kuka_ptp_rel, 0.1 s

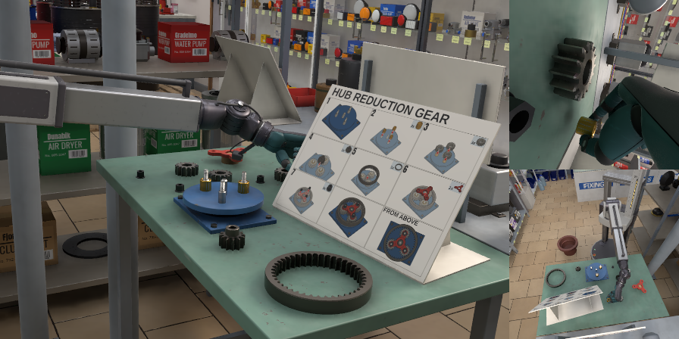R joints -35 83 284 -56 -38 -1, 864 414 35, 62 -55 -55, 66 75 0, 3, tips 15 29 122, 16 62 122, 7 31 72, -8 29 66, -17 31 57. Torso joints 606. Base. Camera 982 -986 480, -17 94 -30, 98 19 5

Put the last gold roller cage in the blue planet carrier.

PTP_REL {A1 0.39, A2 1.20, A3 -7.7, A4 2.84, A5 1.03, A6 -3.81}
GRIP(0.0)
